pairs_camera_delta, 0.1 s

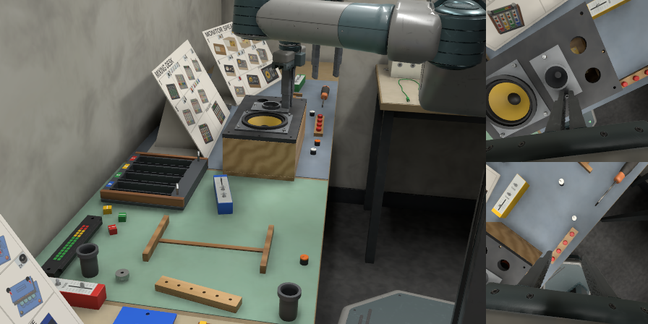R 274 -292 1794, -1 91 42, 94 -13 32, 67. L 133 -177 1633, -1 91 42, 51 -35 78, 8. Base. Camera 1451, 1 -91 -42

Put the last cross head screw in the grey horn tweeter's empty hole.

R: position x=+4 y=-4 z=+21 rotation rx=-0.1 ry=+2.3 rz=+1.0 grip=-30 | L: position x=+0 y=-3 z=-1 rotation rx=+0.4 ry=+0.5 rz=+0.1 grip=+15 | base forward=+0 left=+0 turn_left=+0.0
